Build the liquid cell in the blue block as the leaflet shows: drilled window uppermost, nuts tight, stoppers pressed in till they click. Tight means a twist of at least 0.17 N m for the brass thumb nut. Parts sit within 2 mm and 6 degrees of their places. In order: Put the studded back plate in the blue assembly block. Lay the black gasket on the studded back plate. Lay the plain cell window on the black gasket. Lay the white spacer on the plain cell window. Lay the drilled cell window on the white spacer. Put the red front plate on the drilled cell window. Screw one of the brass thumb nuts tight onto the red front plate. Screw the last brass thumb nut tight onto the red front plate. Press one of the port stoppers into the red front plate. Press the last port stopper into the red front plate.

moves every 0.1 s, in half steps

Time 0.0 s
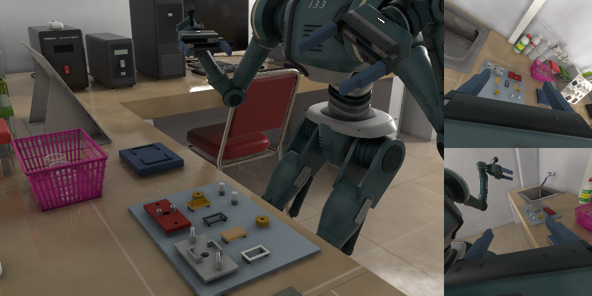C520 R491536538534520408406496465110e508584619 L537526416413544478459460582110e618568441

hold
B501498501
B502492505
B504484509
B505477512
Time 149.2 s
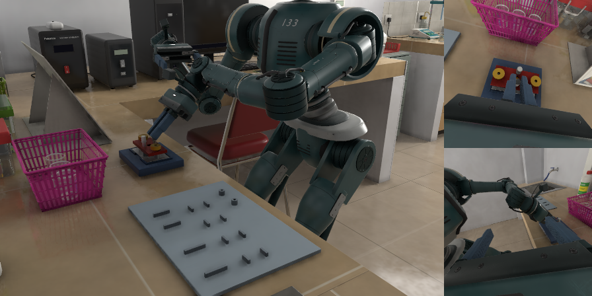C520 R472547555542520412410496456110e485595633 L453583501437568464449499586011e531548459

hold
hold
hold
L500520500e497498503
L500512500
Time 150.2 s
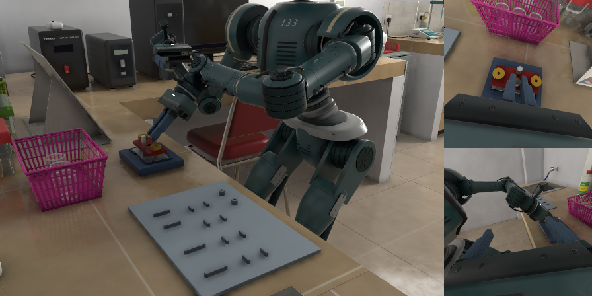C520 R472548554542520412410497456110e485595633 L453584501438570464449499586011e531547459

L501496501500500500510
hold
hold
hold
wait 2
L500482500
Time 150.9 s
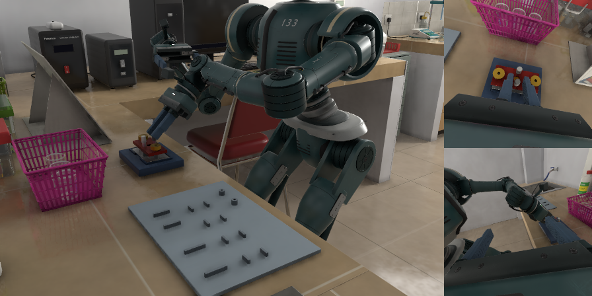C520 R472548554542520412410496456110e485595633 L453583501438570464449499586021e531547459

L501462499500500500503
L509446497
L517438495500500500516
L533436491
L548446487500500500521e520466478
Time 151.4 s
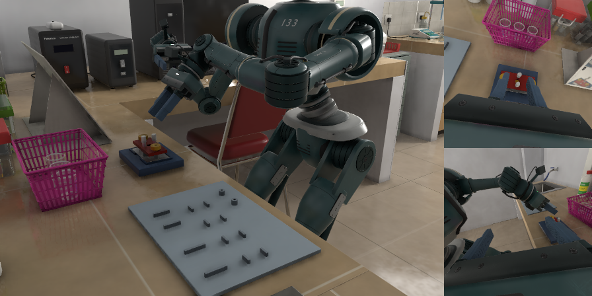C520 R472548554542520412410496456110e485595633 L457568500438570464449499586039e532540456

L554454485e529450470
L553460486500498500512e528454474
L543470490e522472482
L529480492
L514490495
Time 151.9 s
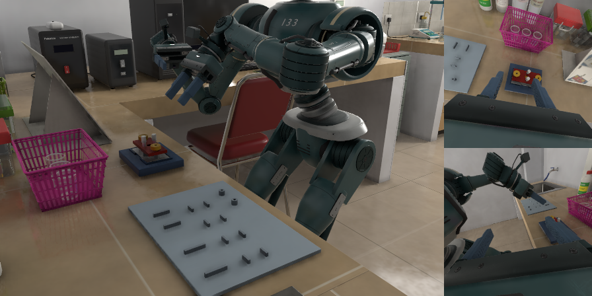C520 R472548554542520412410496456110e485595633 L469559497438569464449499586060e538531450

hold
hold
hold
hold
hold
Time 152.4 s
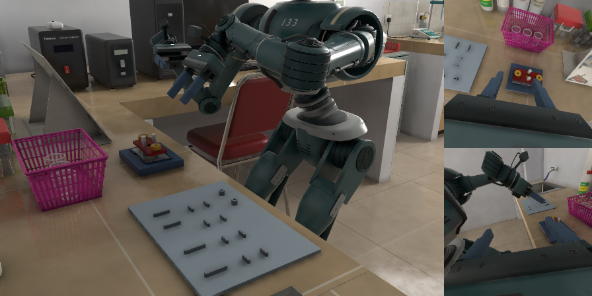C520 R472548554542520412410496456110e485595633 L470558497438570464449500586060e539531450

hold
hold
hold
hold
hold
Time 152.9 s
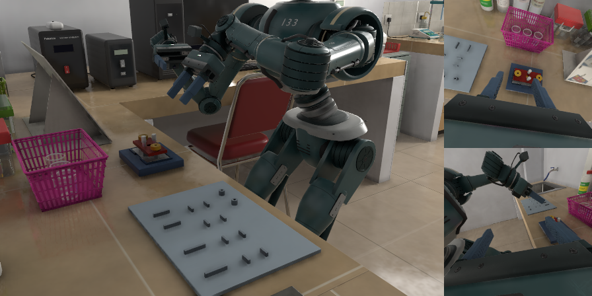C520 R472548554542520412410496456110e485595633 L470558497438570464449500586060e539531450

done
